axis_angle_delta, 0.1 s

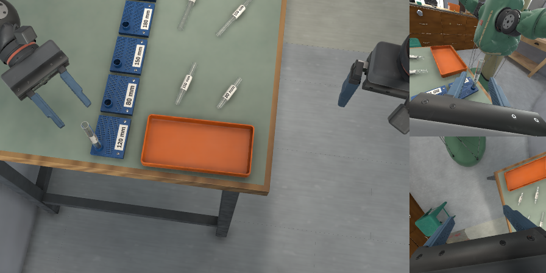R 542 37 1131, 0 0 -100, 0 100 0, 110. L 479 538 958, -49 -80 -34, -85 52 0, 50. Camera 212 216 1744, 34 9 -94, 26 -97 0

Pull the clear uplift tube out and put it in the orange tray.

right position: 0.0 0.0 0.0; rotation: 0.44 -0.89 -0.06 0.1
left position: -0.1 0.0 0.0; rotation: 0.05 -0.92 -0.38 0.2
